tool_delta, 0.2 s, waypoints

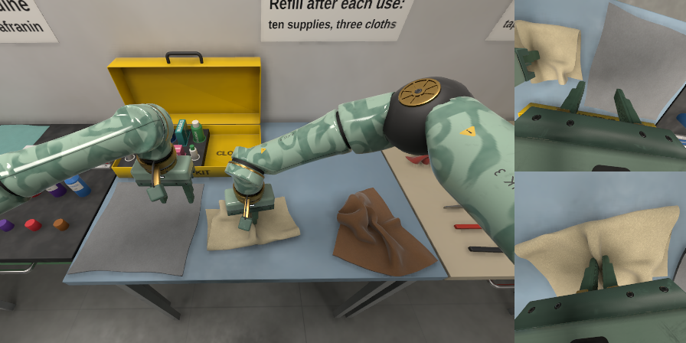R -18 543 304, 0 100 0, -99 0 -17, 10. L -192 449 312, 0 100 1, -100 0 -1, 54. Base. Head 0 49. Camera 561, 0 75 66, 100 0 0

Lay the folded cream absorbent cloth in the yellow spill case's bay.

R500498491500500500496 L499500500 B500500500 E500500
